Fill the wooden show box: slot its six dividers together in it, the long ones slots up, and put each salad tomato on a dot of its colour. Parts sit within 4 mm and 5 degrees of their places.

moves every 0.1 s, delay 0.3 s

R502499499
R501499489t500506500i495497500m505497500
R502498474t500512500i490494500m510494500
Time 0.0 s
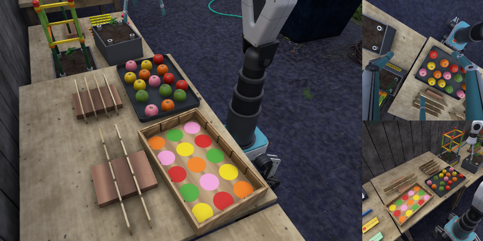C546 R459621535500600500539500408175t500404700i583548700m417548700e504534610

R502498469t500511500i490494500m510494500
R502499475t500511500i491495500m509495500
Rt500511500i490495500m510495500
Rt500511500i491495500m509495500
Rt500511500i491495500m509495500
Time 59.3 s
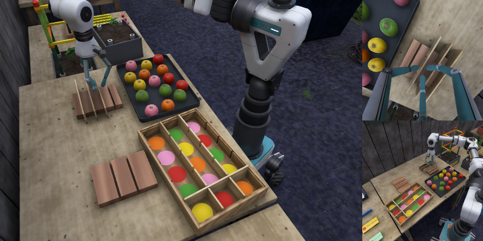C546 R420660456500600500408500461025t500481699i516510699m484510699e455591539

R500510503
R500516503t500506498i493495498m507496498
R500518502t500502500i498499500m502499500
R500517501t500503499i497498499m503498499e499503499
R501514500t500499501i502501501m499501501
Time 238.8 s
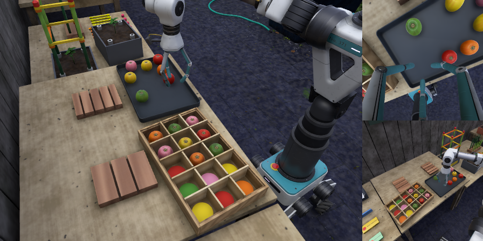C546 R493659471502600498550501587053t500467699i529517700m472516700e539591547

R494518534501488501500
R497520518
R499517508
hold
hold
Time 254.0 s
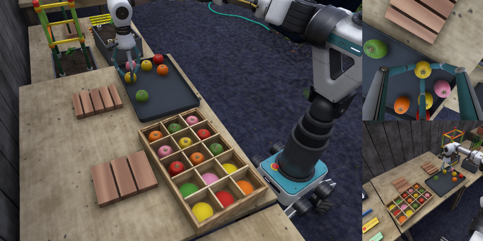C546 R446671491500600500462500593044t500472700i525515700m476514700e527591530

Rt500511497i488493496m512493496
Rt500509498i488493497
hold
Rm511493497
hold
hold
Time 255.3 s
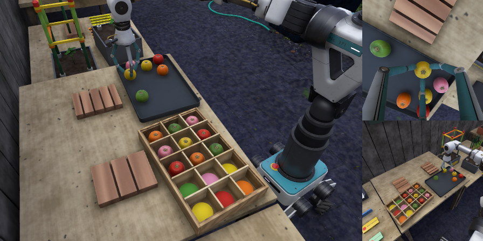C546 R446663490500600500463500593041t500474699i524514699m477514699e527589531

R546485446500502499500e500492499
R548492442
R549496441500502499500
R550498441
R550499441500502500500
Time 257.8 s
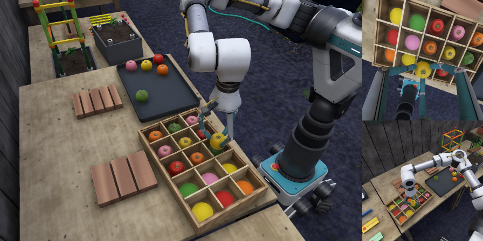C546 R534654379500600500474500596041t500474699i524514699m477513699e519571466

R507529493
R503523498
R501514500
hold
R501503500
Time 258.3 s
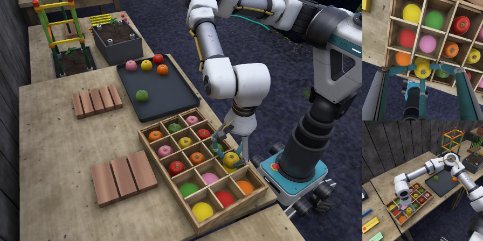C546 R541664371500600500474500597041t500474699i523515699m476513699e520575456

R501501500t500506499i492495498m509495498
Rt500502499i497498499m503498499
Rt500499500i501500500m499500500
R502497500t500499500i501501500m499501500
R502495500t500496500i503502500m497502500
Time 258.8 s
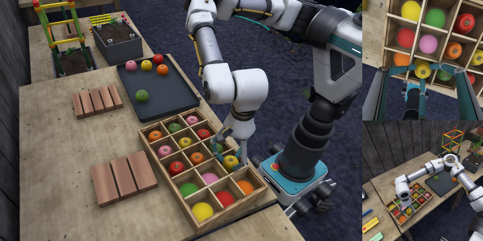C546 R541666371500600500474500597041t500474699i523515699m476513699e519576456

Rt500496500
Rm498501500
Rt500497501
R501499499
Rt500497501
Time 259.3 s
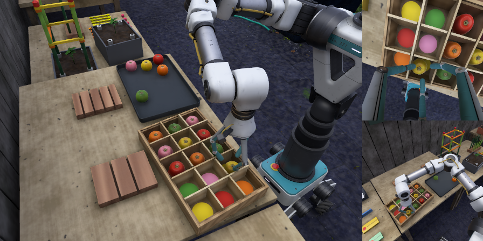C546 R541665371500600500474500597047t500471699i526516699m473515699e519576456

hold
R502499499500501500500t500501501i499498501m502500501
R502496498501507501500t500504501i497497501m504499501
R503494497501514502500t500505500m504498500
R503495496502519502500t500506500i495497500m505497500
R504498496502521502500t500502499i498499499m502498499
R504502496502522502500t500506498i493496498m508496498
R504504496502522502500t500501500i498499500m502499500
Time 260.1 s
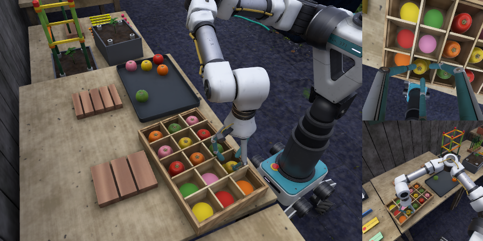C546 R541664371499600500482499598039t500475700i523513700m477513700e520574455

R504504496502522503500t500502500i497498500m503498500
R503503496502522503500t500498501i501501501m498501501
R503502496501522503500
R503501496501523502500
R503501496501523502500
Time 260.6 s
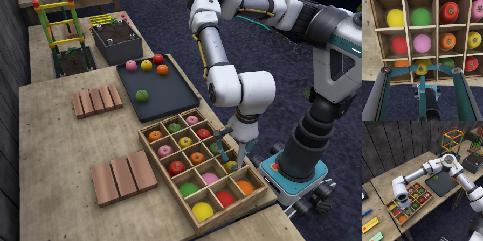C546 R542665370497600504512497599028t500480699i518510699m483510699e522573450

R504501496502521502500
R503502497501515502500
R502503499501509501500e502499496
R500502501
R499501503
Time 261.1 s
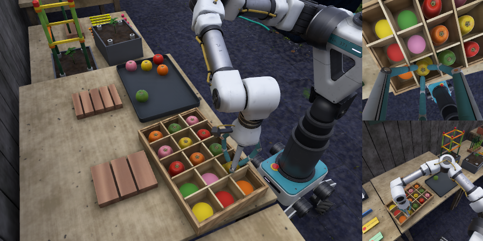C546 R542666368496600507541495591030t500478699i518511699m481511699e524572447

R498500504
R497499505
R496499505
R496499505
R498498503
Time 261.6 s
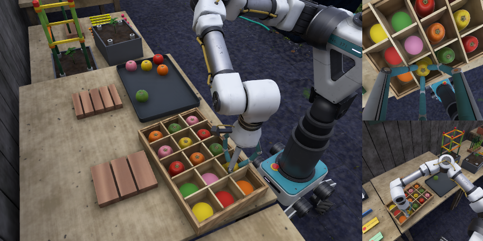C546 R542667369496600508546495589031t500478699i518511699m481511699e524572447

R499497502
R501494501
R501493500
R502493500
hold
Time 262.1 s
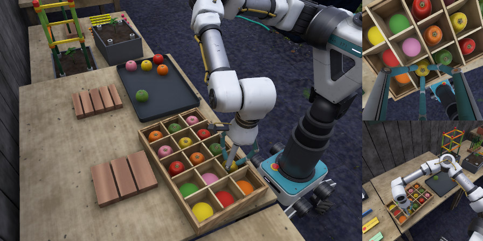C546 R540667371496600508546495589031t500478699i518511699m481511700e523571449

hold
hold
hold
R500491501t500494500i505503500m495503500
R498483504t500489500i510506500m491505500
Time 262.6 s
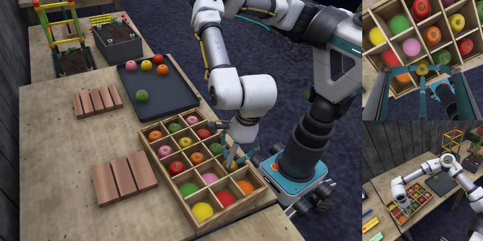C546 R540665371496600508546495589031t500478699i518511699m481511700e523571449

R489479517i509505500
R479481532499502500500
R469487547
R463492555499503500500e487499562
R461496559500503500500e489500566
R461497560500503499500e492504565
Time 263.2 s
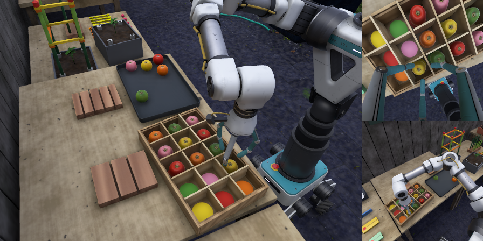C546 R536660376496600507547496588052t500467700i528517700m472516700e521568459

R461498561500503499500e495506566
R460499561500503500500
R461499561499503500500
R461499561499503500500
R460499560499503500500
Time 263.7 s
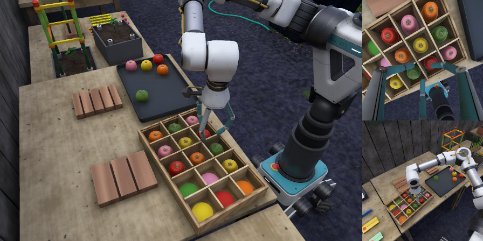C546 R520658400497600506550496586053t500467700i529517700m472516700e518569486

R460499561500503500500
R460499561500503500500e512513553
R460499560500503500500
R460499560500503500500
R460498560500503500500
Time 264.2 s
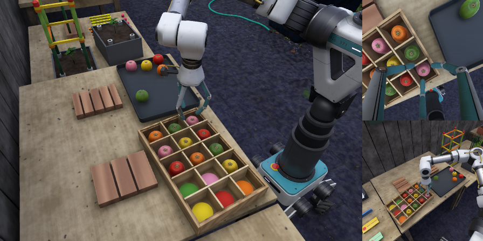C546 R504659424498600504553498584053t500467700i529517700m472516700e521574510

R460499561500503500500
R460499561499503500500e517514538
R460499561499503500500
R460498561499504500500
R461498561
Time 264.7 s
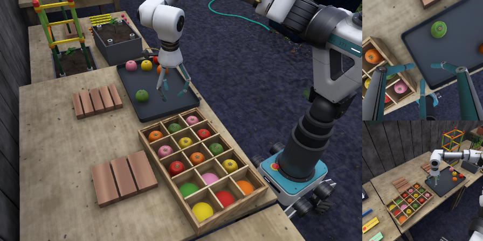C546 R488659448498600503557498582053t500467700i529517700m472516700e527580528

R460499561500503500500
R460499561500503500500
R460499561500503500500e508507512
R461499561500503500500e505505508
R461498561500503501500e502503504
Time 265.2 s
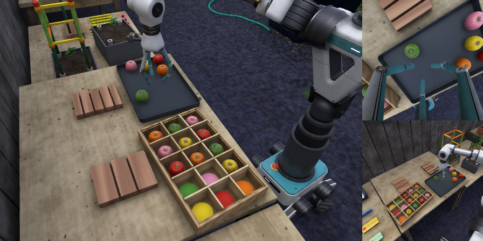C546 R472659472499600502560499580053t500467700i529517700m472516700e533585538

R461498561500503501500e500502500
R460499561500503501500
R462500558500503500500
R466503552500503500500
R474510541
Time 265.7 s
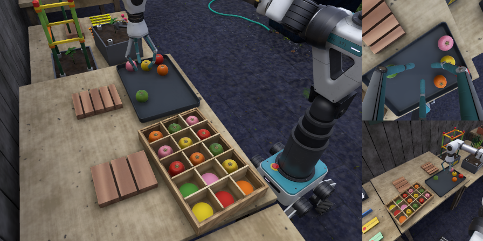C546 R456659496500600501564499577053t500467700i529517700m472516700e534586540

R482516529500502501500
R491519516
R497517507
R500510502
hold
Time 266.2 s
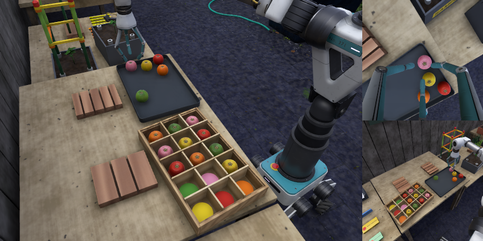C546 R444663513501600500566499575053t500467700i529517700m472516700e531588537

hold
hold
R501505498
R500510498
R500514498
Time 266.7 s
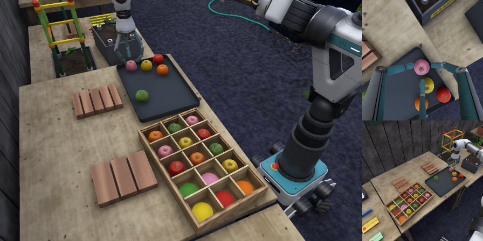C546 R443666515500600500566500575053t500467700i529517700m472516700e531589537

R501513499
R502508499
R502503499
hold
Rt500503500i498498500m503499500
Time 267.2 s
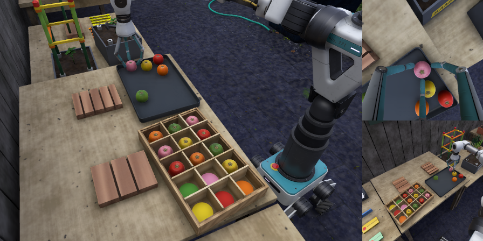C546 R443671514500600500566500575053t500467700i529517700m472516700e531591536

Rt500505500i496497500m504497500
Rt500505500i496498500m504497500
Rt500505500i496498500m504497500
Rt500499500i496498500m500500499
Rt500502499i497498499m503498499
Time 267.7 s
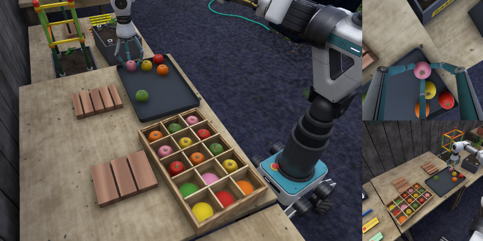C546 R443672514500600500566500575045t500471700i525514700m475515700e531591536

Rt500507498i493496498m509495498
Rt500512497i489493496m514492496
Ri489494497
Ri489494497
Rt500509498m512491497
hold
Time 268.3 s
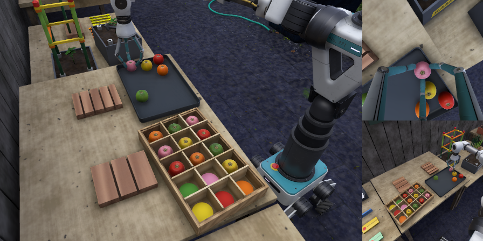C546 R443672514500600500566500575041t500473699i523513699m476515699e531591536

hold
hold
hold
hold
hold
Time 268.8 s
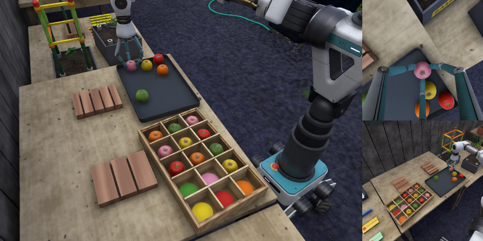C546 R443672514500600500566500575041t500473699i523513699m476514699e531591536

hold
hold
hold
hold
hold
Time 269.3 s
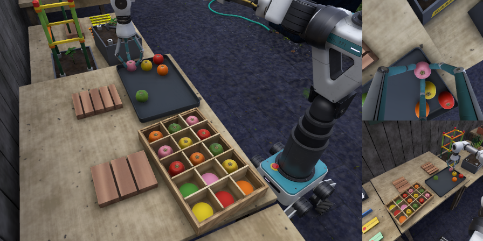C546 R443672514500600500566500575041t500473699i523513699m476514699e531591536

hold
hold
hold
Ri488495497m511490496
hold
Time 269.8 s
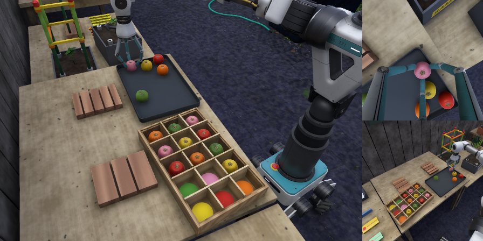C546 R443672514500600500566500575041t500473699i523513699m476514699e531591536

R502496500
R502488500
R503478498
R505463495i490494497m513492496
R509454488
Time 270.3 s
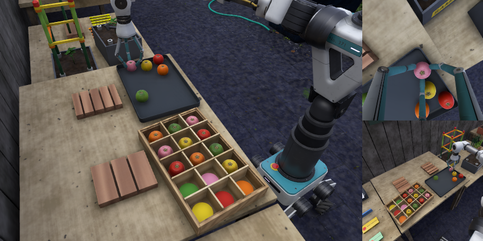C546 R443671514500600500566500575041t500473699i522514699m475513699e531591536

R516454474500501500500
R524462460500502500500e503487500
R530475448e503489500
R534485440500502500500
R537493436500503500500
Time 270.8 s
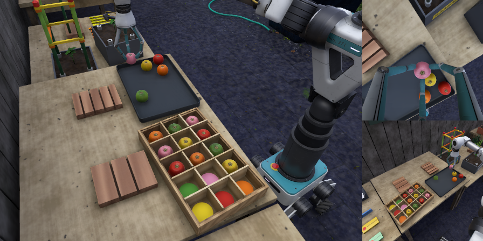C546 R446657508500600500567500574041t500473699i522513699m476514699e532586537

R538496434
R538497434499503499500
R539498434
R538498434499502499500e490492482
R538498434500502500500e489489479
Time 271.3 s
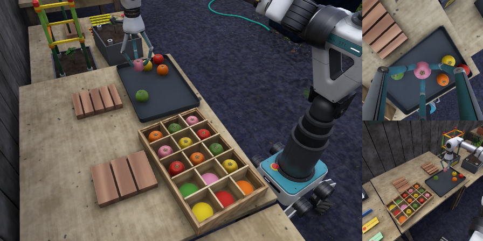C546 R459653483499600500570500572041t500473699i522513699m476514699e532584537

R538498434500502500500e488488476
R538498434499502500500i490493497e487489473
R538499434499502499500e486489469
R538499434499503500500
R538499434
